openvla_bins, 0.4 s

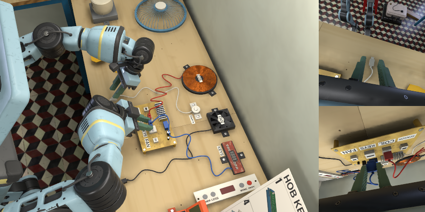R -40 61 1250, 69 23 68, -27 -80 54, 23. L -162 -53 1355, -53 63 57, -33 -77 54, 29. Camera 1139, 0 -57 -82

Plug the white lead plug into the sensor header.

131 129 133 130 135 123 0 128 131 133 126 122 132 67
